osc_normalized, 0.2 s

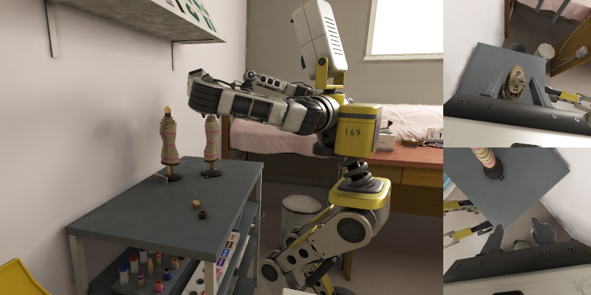R 521 -167 239, 6 33 -94, 98 -17 0, 60. L 489 110 267, 25 -66 -71, -94 -35 0, 54. Base. Camera -234 1014 391, 58 -78 -23, -81 -59 0

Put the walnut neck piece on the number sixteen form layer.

[0.000, 0.000, 0.000, 0.000, 0.000, 0.000, -0.09, -0.037, 0.082, 0.024, 0.000, 0.000, -0.014, 0.02, 0.000, 0.000, 0.000]
